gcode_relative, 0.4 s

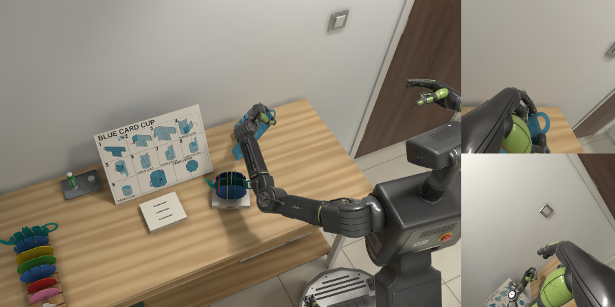R 344 -101 556, 30 94 -18, 92 -33 -21, 96, tips 15 -12 123, 24 105 124, 6 106 125, -10 40 66, -21 39 60. L 676 233 197, 10 -86 -50, -99 -12 1, 23, tips 16 -21 107, 17 -72 108, 6 -45 62, -10 -43 56, -22 -42 51. Base. Camera -552 822 1643, 59 -20 -79, -28 -96 3

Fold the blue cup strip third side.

T1 G91 G1 X15.5 Y14.8 Z-10.7 A0.1 B-1.9 C2.0 S80.8
T1 M100 (thumb) 0.1 10.7 0.9
T1 M100 (index) 0.4 -15.2 1.1
T1 M100 (middle) 0.6 -12.0 0.0
T2 G91 G1 X-1.5 Y7.4 Z37.2 A-12.7 B-1.7 C0.5 S7.8
